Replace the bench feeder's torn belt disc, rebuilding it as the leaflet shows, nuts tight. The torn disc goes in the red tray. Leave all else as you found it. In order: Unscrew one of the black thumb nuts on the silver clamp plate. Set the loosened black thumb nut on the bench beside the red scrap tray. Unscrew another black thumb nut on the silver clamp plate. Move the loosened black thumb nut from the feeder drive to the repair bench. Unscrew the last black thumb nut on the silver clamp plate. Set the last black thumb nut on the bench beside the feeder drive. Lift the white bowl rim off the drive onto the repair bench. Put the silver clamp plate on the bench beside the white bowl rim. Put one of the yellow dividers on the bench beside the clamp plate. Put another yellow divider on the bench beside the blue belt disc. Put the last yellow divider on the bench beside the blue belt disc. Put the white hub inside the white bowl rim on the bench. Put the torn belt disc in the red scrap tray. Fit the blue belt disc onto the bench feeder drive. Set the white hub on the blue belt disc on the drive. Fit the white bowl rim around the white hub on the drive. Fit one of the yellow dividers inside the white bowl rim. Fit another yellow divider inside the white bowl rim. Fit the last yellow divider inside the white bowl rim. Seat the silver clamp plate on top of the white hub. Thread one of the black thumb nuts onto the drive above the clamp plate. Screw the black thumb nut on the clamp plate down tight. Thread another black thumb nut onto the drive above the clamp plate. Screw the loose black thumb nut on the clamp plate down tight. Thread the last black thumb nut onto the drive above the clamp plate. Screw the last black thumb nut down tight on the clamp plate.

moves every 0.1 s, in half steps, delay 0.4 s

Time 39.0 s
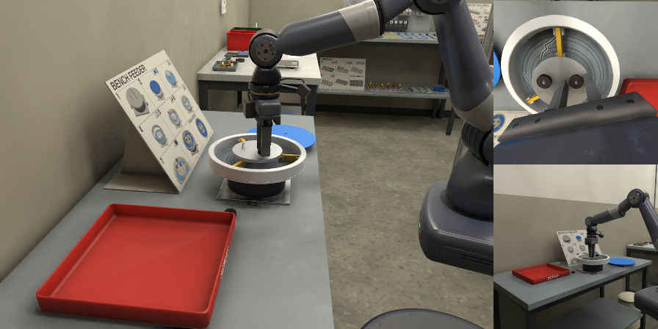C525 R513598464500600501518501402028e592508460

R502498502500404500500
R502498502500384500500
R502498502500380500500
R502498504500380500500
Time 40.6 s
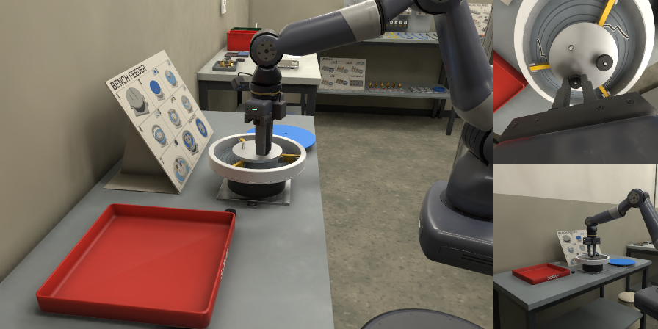C525 R513598464500600500545500589023e592508460

R502500502498380500500
R502500502498380500500
R502500502498380500500
R502500502498380500500
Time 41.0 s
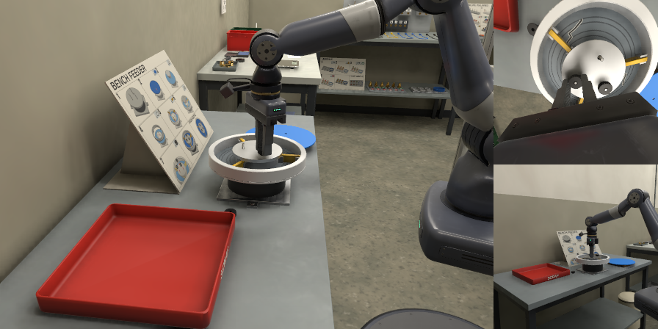C525 R513598464500600501449500586023e592508460

R502500502500380500500
R502500502500380500500
R502500502500380500500
R502500502500380500500
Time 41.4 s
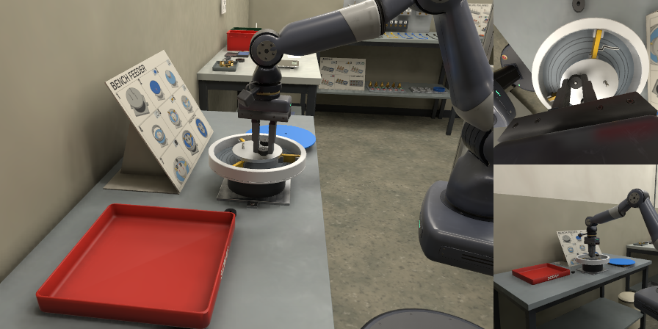C525 R513598464500600501401500513023e592508460

R502500502500386500500
R502500502500428500500
R502500502500474500500
hold
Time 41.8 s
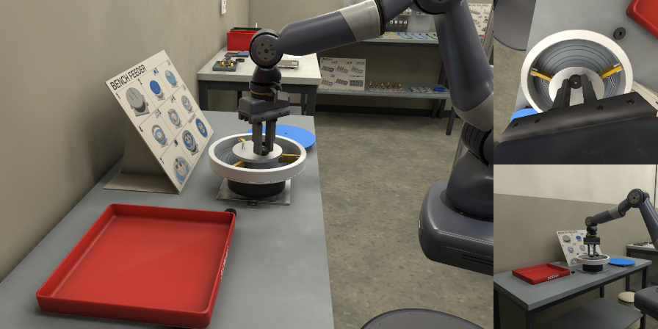C525 R513598464500600501427501431023e592508460

hold
R502500502500550500514
R502500502500600500508
R502500502500618500500
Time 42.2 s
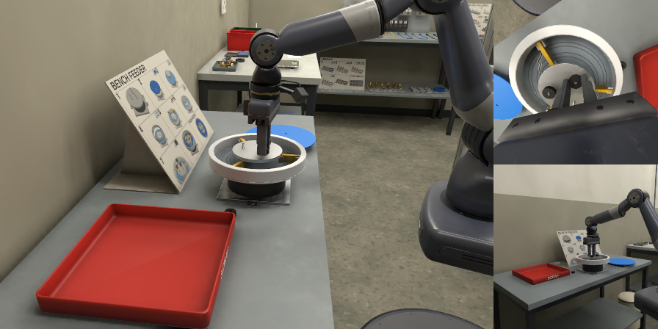C525 R513598464500600501473501404023e592508460

R502498500500620500500
R502498500500620500500
R502498500500620500500
R504498502500620500500
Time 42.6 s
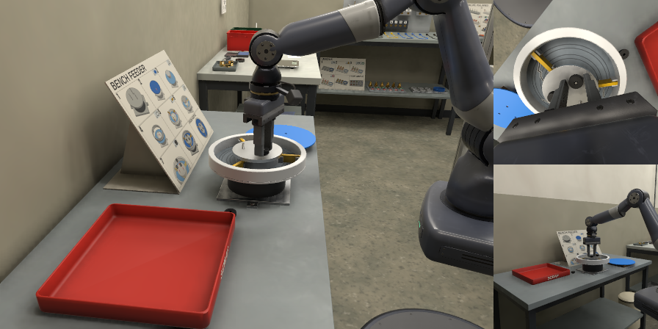C525 R513598464500600500441500419031e592508461

R504498502500620500500
R502498500500622498500
R502498500500620498500
R502498500500620500500
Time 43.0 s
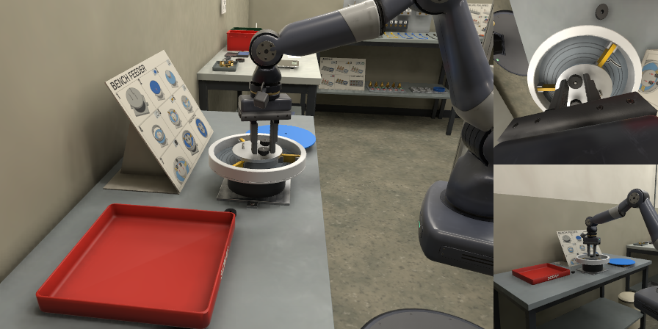C525 R513598464500600500400500495031e592508461

R502498500502620500500
R502498500500620500500
R502500502500620500500
R502498502500618500500
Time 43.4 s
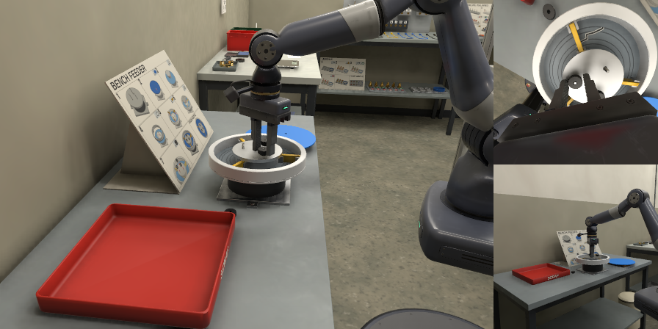C525 R513598464501600500434500575031e592508461

R502498500500618500500
R502498500500622500500
R502500502500622500500
R502500502500620500500
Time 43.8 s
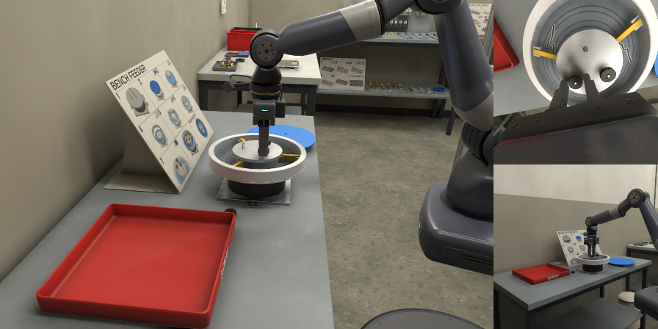C525 R513598464500600500518500598031e592508461

R502498500500620500500
R502498500502620500500
R502498500502620500500
R502498502500618500500
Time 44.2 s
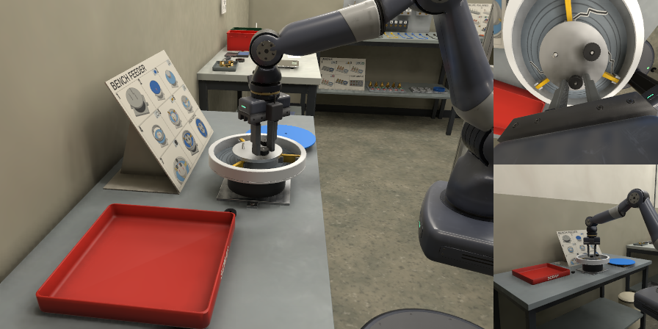C525 R513598464500600500582500557031e592508461

R502498502500620500500
R502500500500620500500
R502500500500612502500
R504498500500570500500
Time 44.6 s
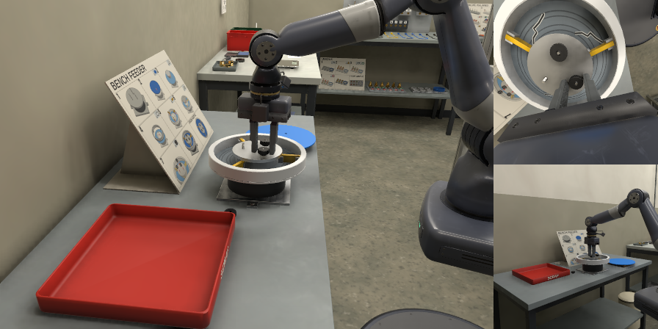C525 R513598464500600501592500461031e592508460

R504496502500526500500
R502498502
hold
R502500500500490500469
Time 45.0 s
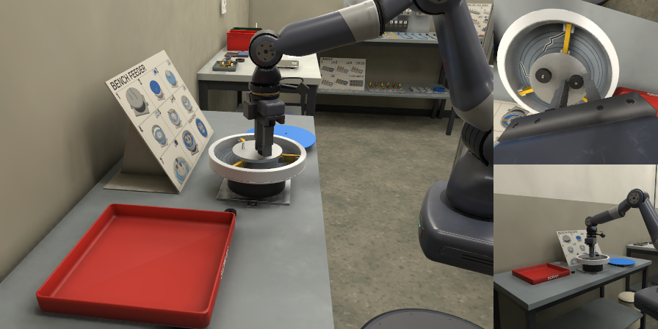C525 R513598464500600500538500407031e592508460

R502498500500450500500
R502498502500406500500
R502498502500384500500
R502498502500378500500
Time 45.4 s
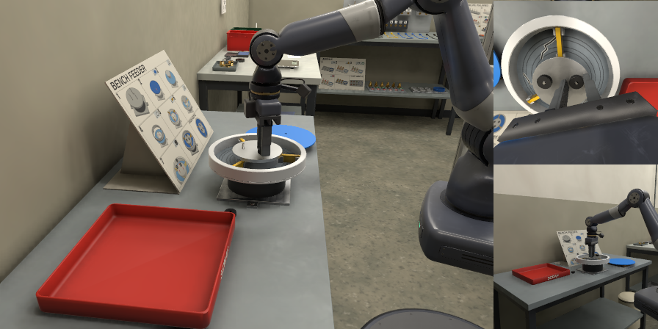C525 R513598464500600500518500402031e592508461

R502498502500378500500
R502498502500382500500
R502498502500380500500
R502498502498380500500
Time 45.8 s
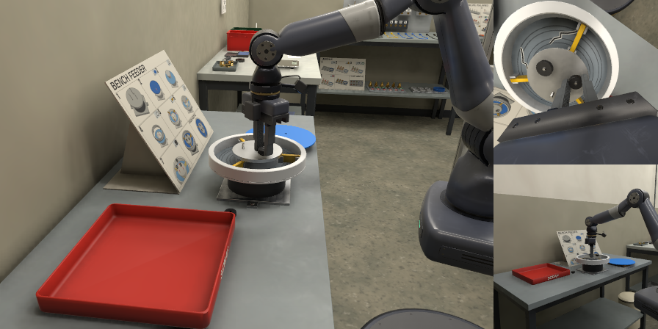C525 R513598464500600501569500428025e592508460

R502498502498378500500
R502498502498380500500
R502498502500380500500
R502500502500382500500
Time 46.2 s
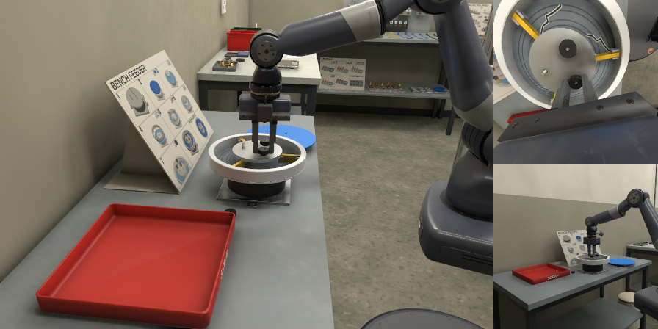C525 R513598464500600501600500509025e592508460

R502500502498382500500
R502500502498380500500
R502500502498378500500
R502500502498380500500
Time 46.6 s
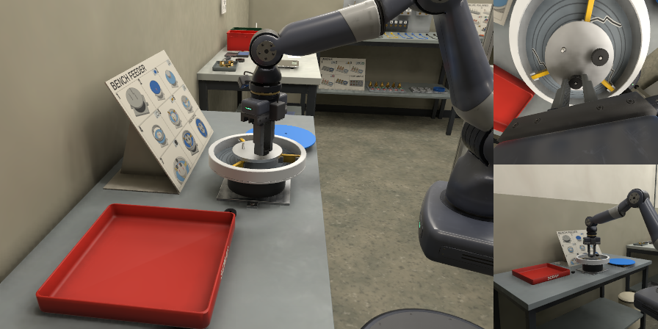C525 R513598464500600501554499584025e592508460

R502500502498380500500
R502500502498380500500
R502500502498380500500
R502500502498380500500
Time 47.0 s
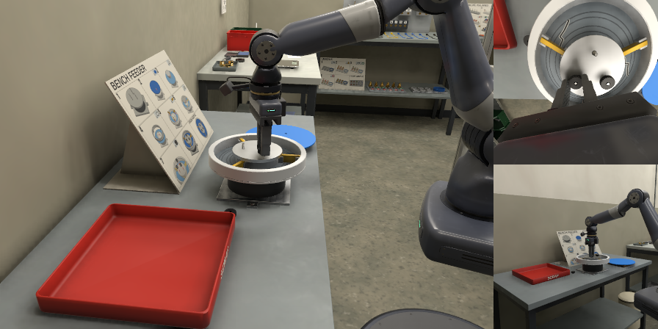C525 R513598464500600501480499598025e592508460

R502500504498380500500
R502500504500380500500
R502500504500380500500
R502500504500380500500
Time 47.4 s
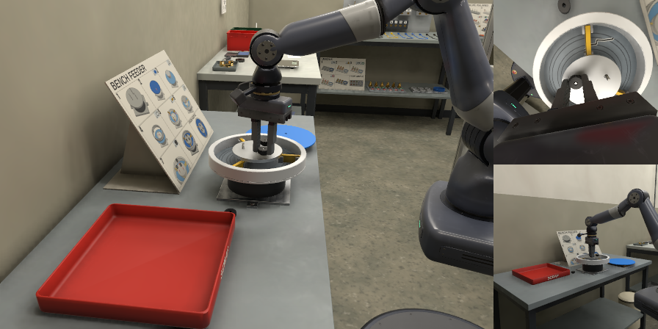C525 R513598464500600501406500535025e592508460

R502500504500380500500
R502500502500388500500
R502500502500430500500
R502500502500474500500
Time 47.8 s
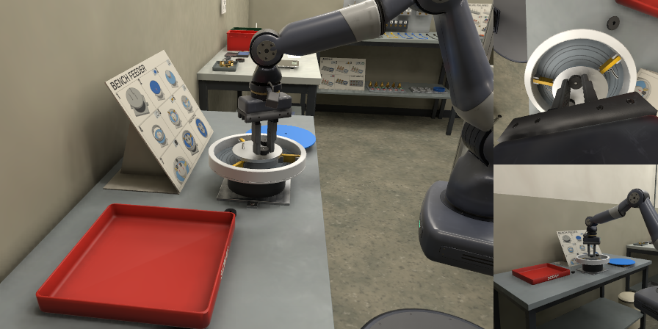C525 R513598464500600500414500449025e592508460

hold
hold
R502500504500550500515
R502500502500600500506
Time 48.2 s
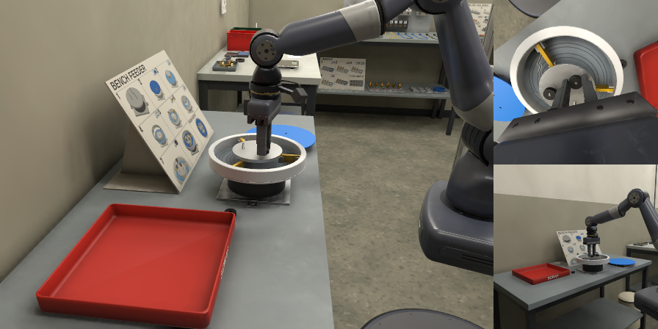C525 R513598464500600501469501405025e592508460

R502500502500620500500
R502498500500622500500
R502498502500620500500
R502498502500620500500
